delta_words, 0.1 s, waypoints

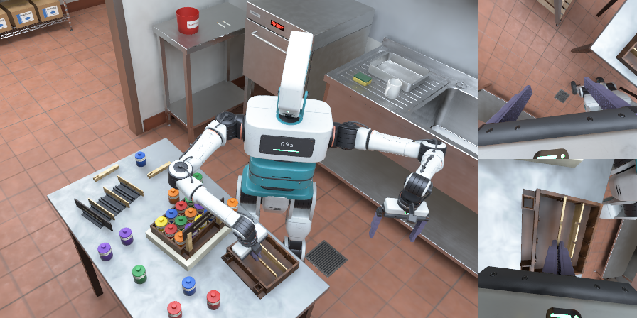R 117 1337 868, 24 95 20, 72 -31 62, 3. L 574 1157 847, 0 100 0, -100 0 9, 128. Base. Camera 1406, 3 69 72, 100 -4 0

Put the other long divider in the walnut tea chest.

R left 2 down 6 near 2 tipnear 1 tipleft 2 close 3 L right 0 tipaway 0 B500500501
